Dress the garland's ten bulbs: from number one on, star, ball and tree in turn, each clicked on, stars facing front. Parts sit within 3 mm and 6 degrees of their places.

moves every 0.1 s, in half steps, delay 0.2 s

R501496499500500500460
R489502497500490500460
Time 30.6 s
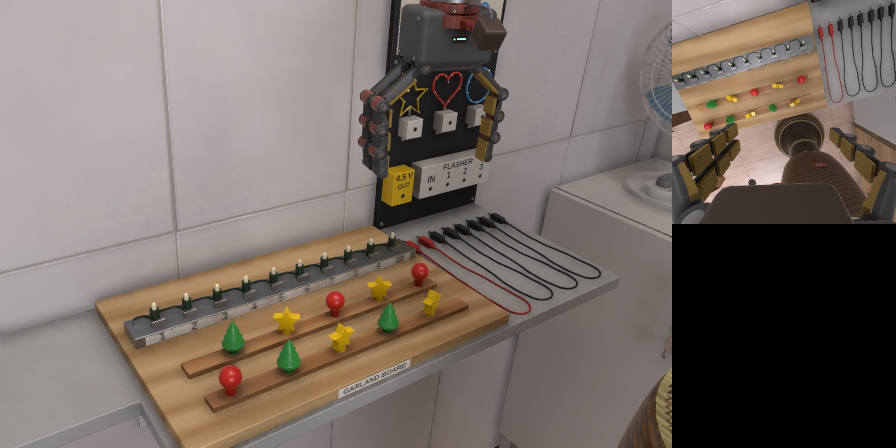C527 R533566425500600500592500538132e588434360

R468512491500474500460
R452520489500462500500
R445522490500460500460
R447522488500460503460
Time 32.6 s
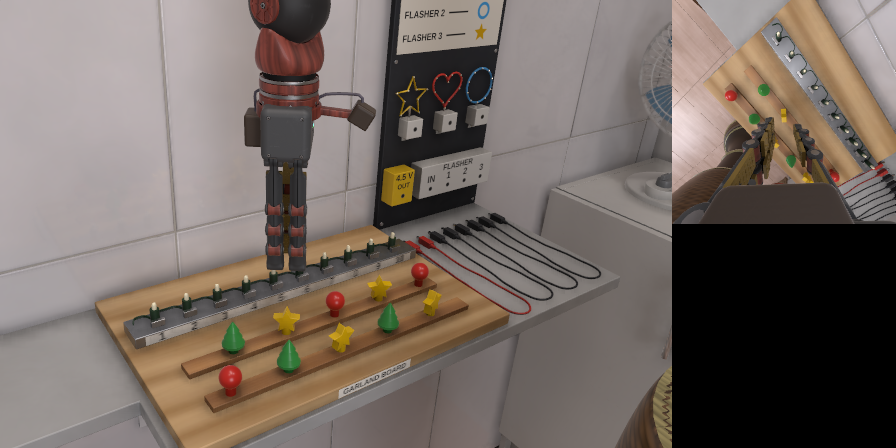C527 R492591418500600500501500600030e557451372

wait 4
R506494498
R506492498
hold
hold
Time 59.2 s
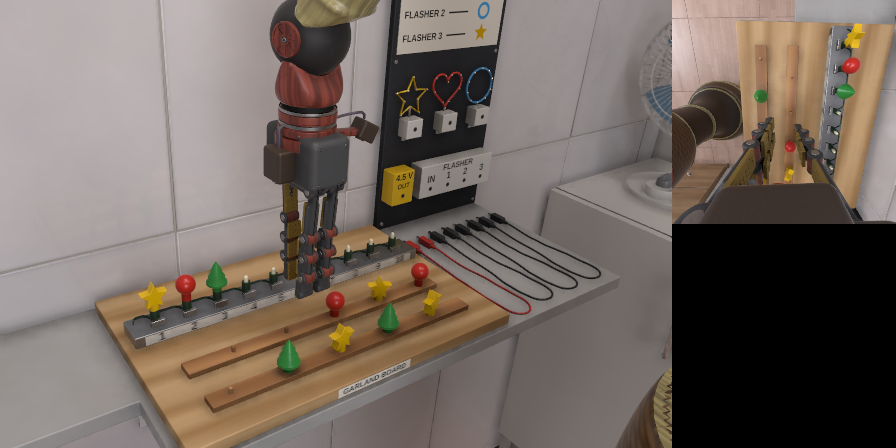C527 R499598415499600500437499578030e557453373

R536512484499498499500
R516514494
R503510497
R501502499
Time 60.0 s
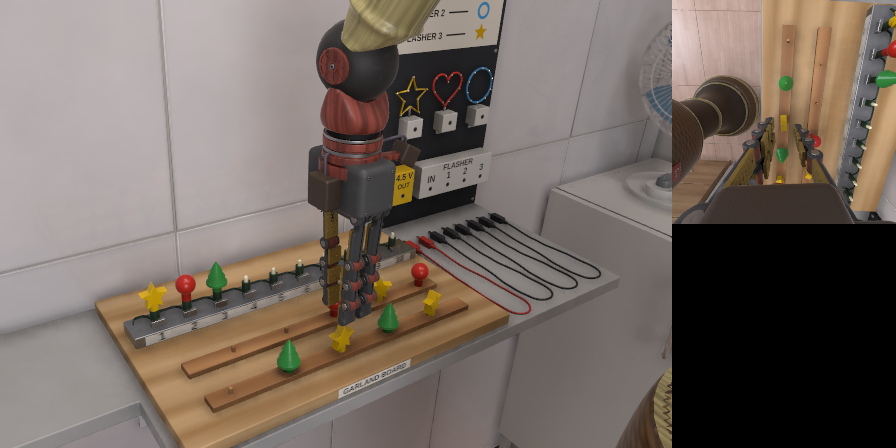C527 R509603410500600500435500576030e561451371

R503566500
R503570497
R501542499501498501500
R503514497
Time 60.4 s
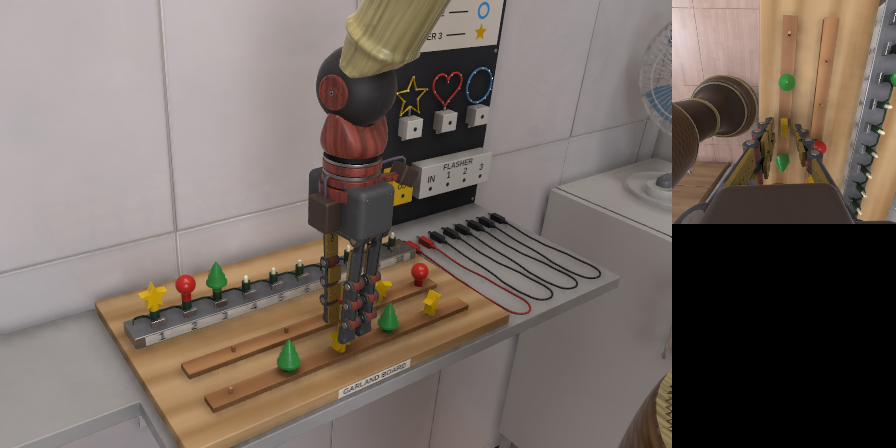C527 R510611410500600499435500576030e558455374

R506502498501500501500
hold
R503496500500500500470
hold
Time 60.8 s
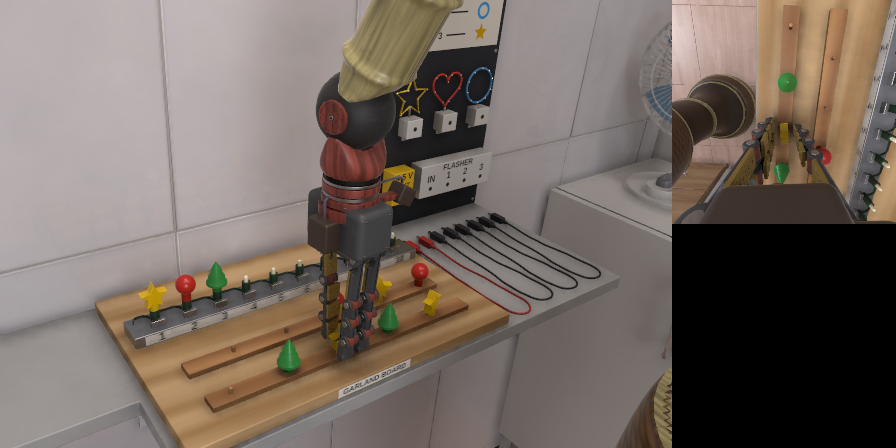C527 R510615410499600500435500576030e555458375

hold
hold
hold
hold
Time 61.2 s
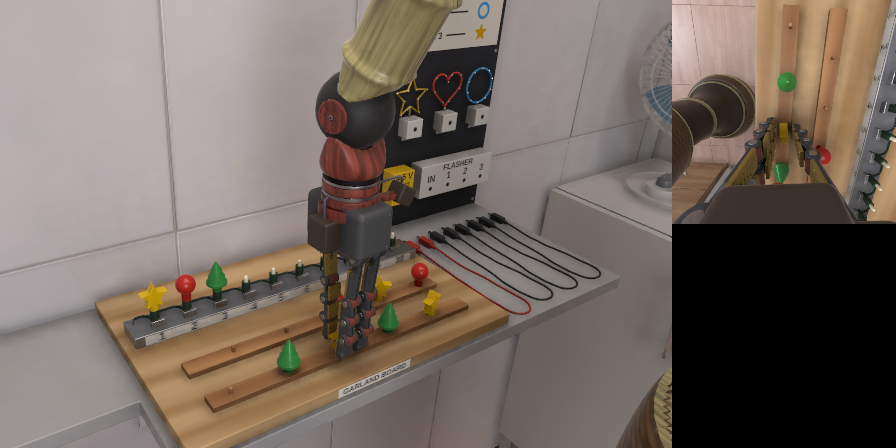C527 R510615410500600500435500576023e555458376

hold
hold
hold
hold
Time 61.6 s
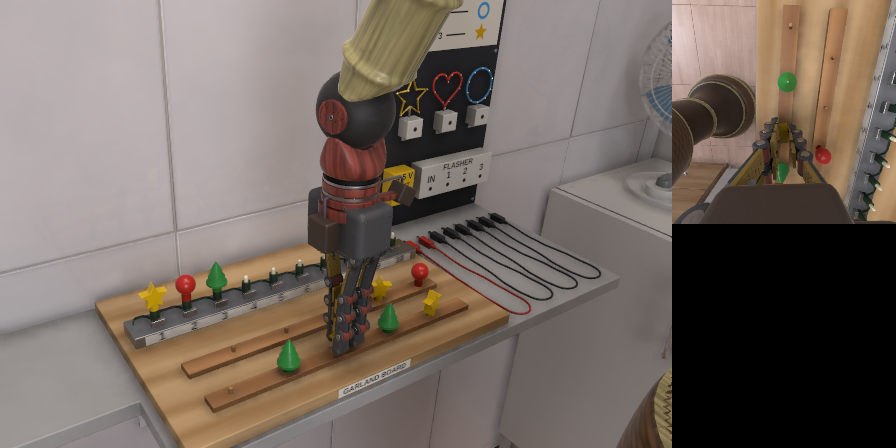C527 R510615410500600500435500576011e555458376

hold
hold
R501474499501502501500
R499450501501504501500
R479436516500504500500
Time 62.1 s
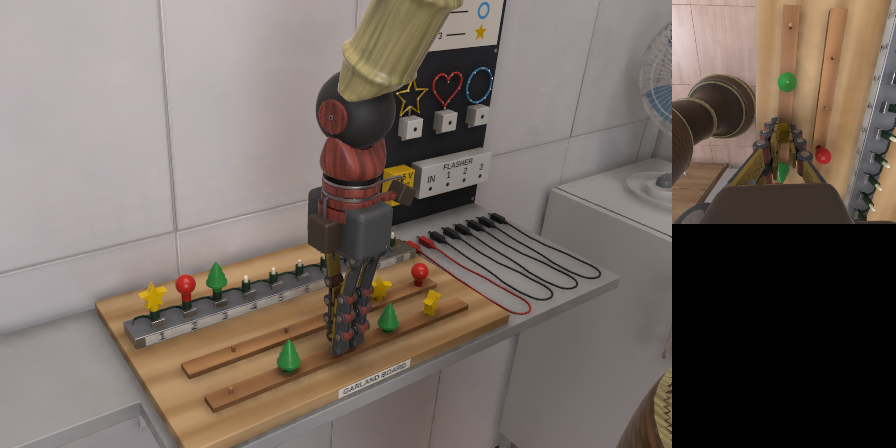C527 R510615410500600500435500576011e555458376

R460440533499504499500
R439450549499504499500
R433460554500506500500
R432468555
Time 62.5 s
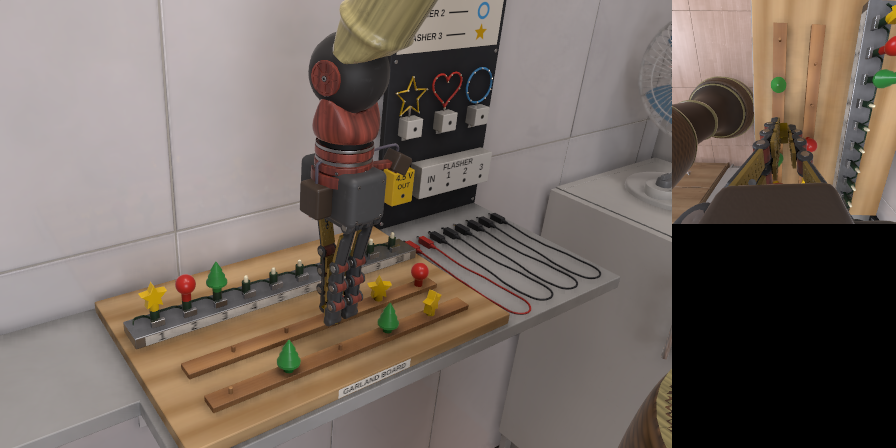C527 R506605413499600500437499577011e558454373

R432472555501504501500
R432476555501504501500
R430482554501506501500
R439490549501506501500
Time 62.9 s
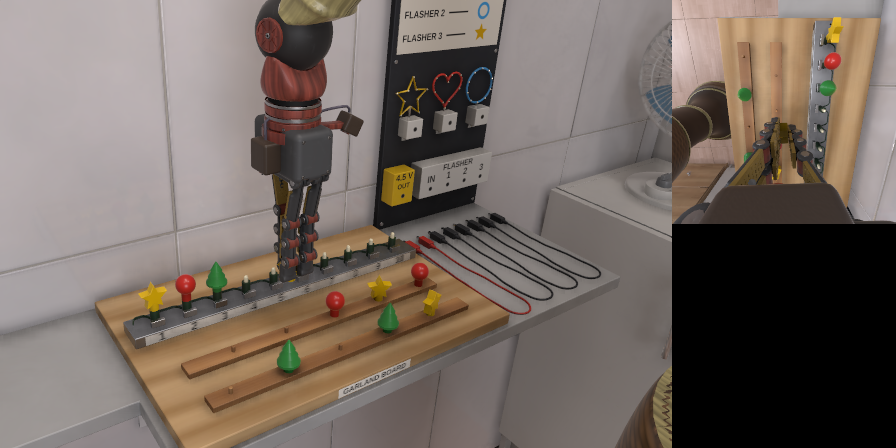C527 R491598425500600500439500579011e553458378

R451496538501504501500
R475504523
R493508507
R504508499
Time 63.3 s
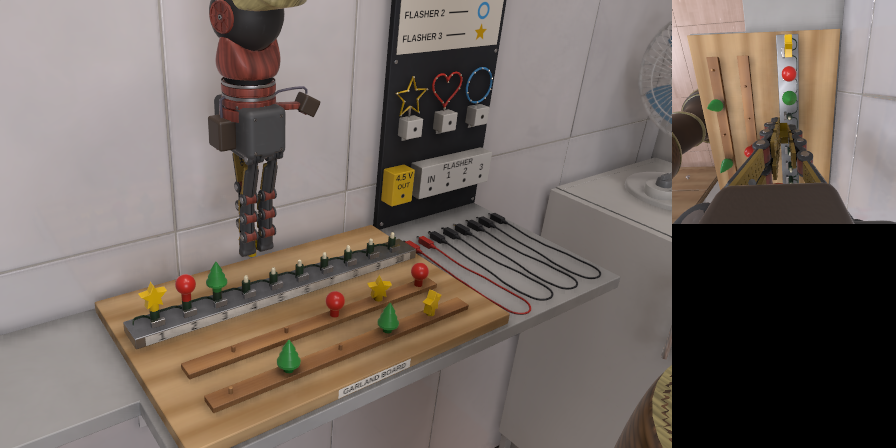C527 R478596435500600500442500582011e546465383

hold
hold
hold
R501518499
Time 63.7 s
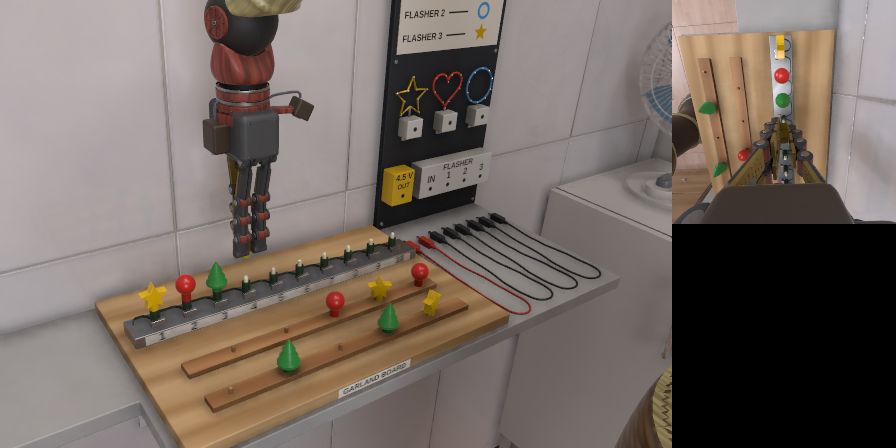C527 R477598436499600501442499582011e545466384

R503538497
R503542497
R503524500
R504512499
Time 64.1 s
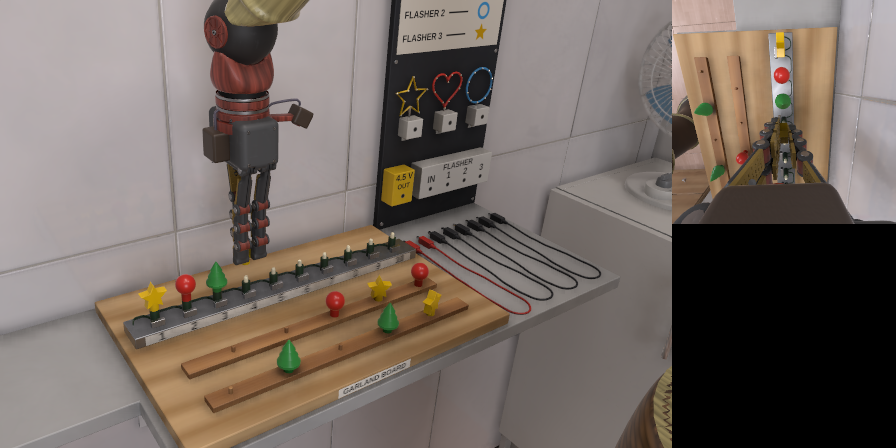C527 R477602436500600500442500582011e543469385

R506508498500502500500
R503504497
hold
hold
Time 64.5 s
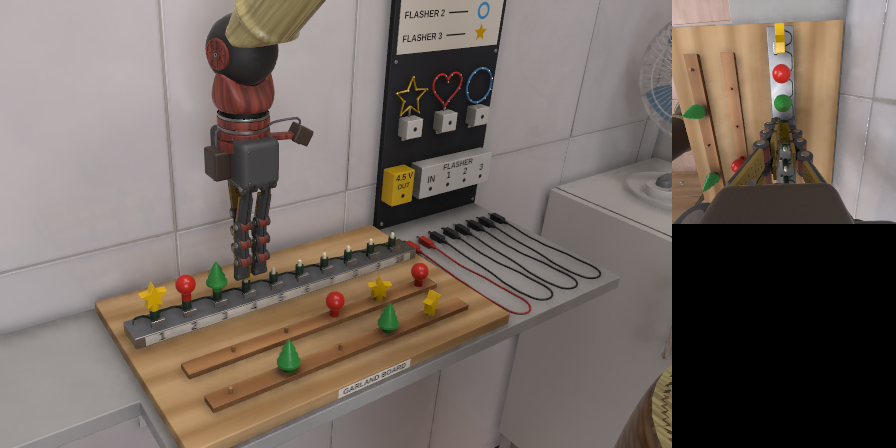C527 R477607436500600500443499582011e542471386

hold
R503512500
R501528499
R503528497
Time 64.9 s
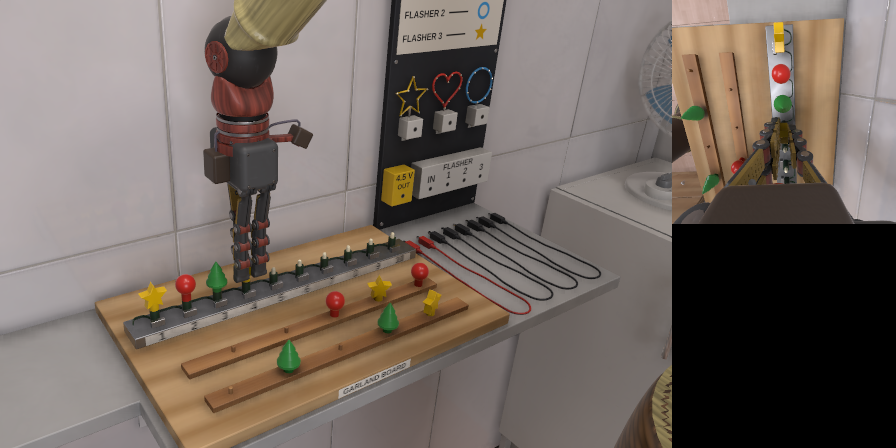C527 R477607436500600500443500582011e542471386

R501524499
R501510499
R501494499
R501490499
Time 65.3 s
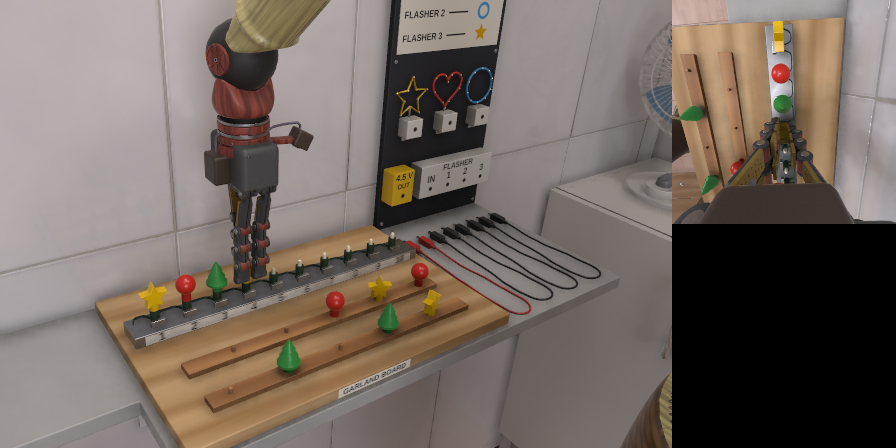C527 R477608436500600500443499582011e541472387

hold
hold
R501490499501498501519
hold
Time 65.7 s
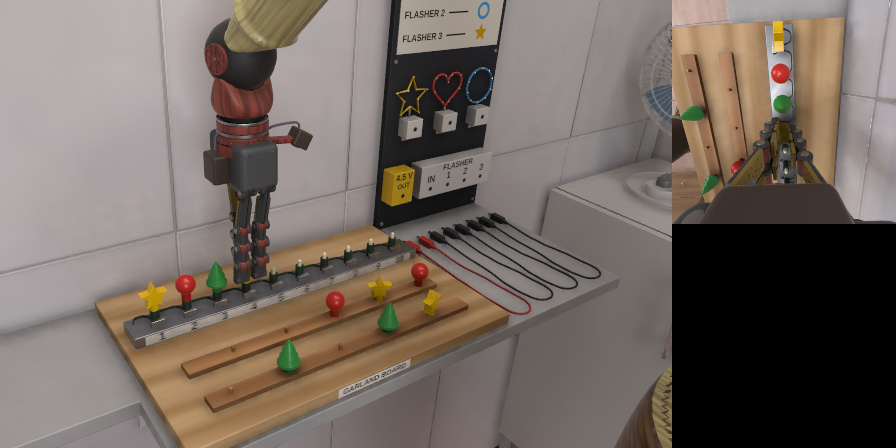C527 R477608436500600500443500582011e542472386

hold
hold
hold
hold
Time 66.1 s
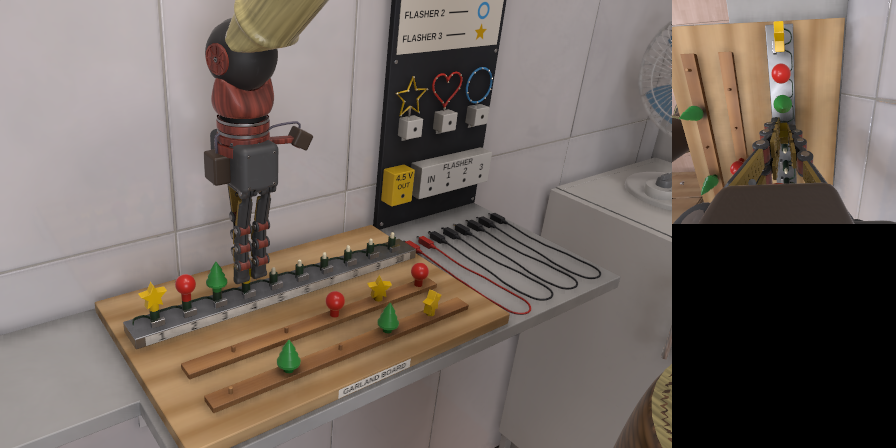C527 R477608436499600501443499582013e542471386

hold
hold
hold
hold
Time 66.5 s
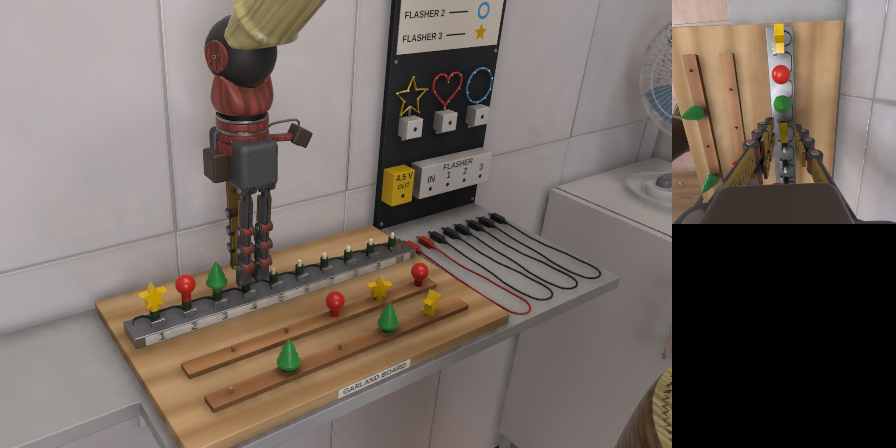C527 R477607436499600501442499582030e542471386

R504458499500500500510
R510426496
R546428489
R591466476
R615496473
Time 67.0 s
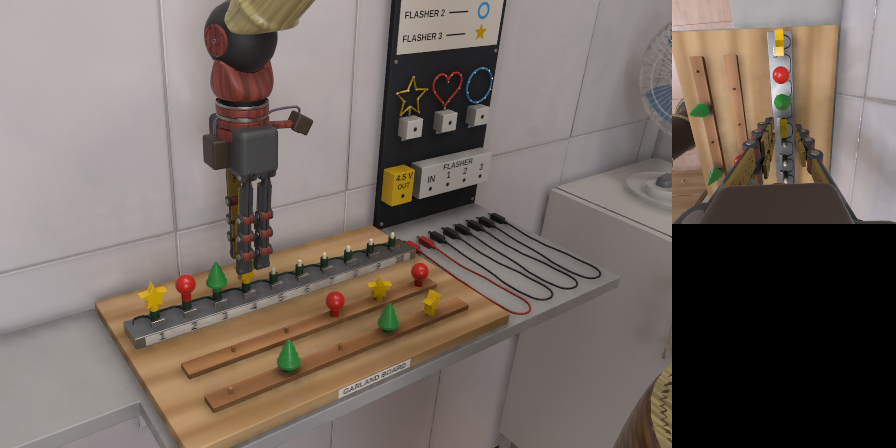C527 R477600436499600501442499582030e545467384

R615510473
R599518476
R579518481499500499500
R546518489
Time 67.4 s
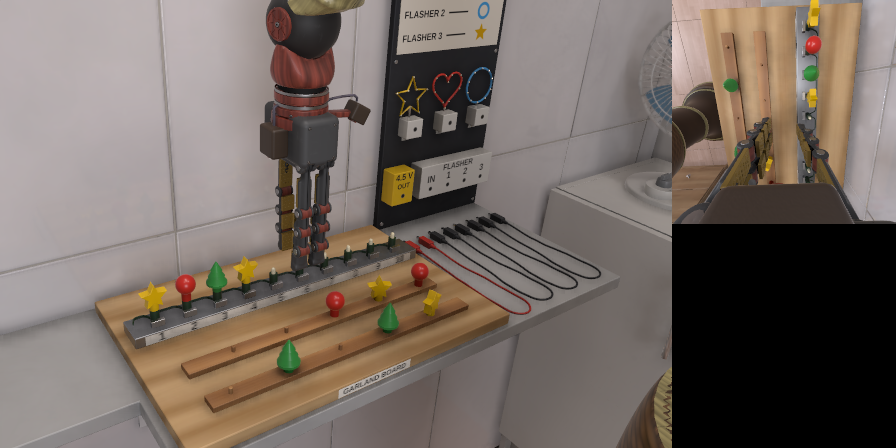C527 R497598431499600501442499582040e556457380

R519516494
hold
R501500499
hold
